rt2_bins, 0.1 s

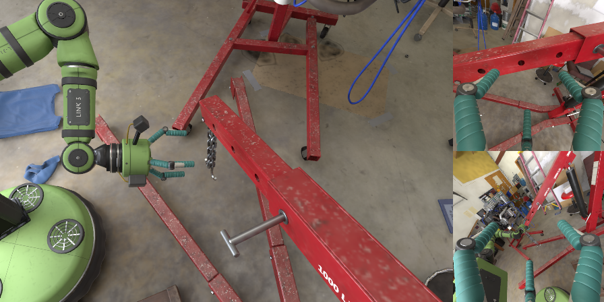R 449 -117 1170, 22 97 -7, 97 -23 -9, 102. L 390 578 890, 50 84 -24, 67 -19 72, 102. Camera 668 401 1550, -32 34 -88, 65 76 7

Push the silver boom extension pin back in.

0 128 128 128 128 128 128 0 141 121 138 118 128 129 0
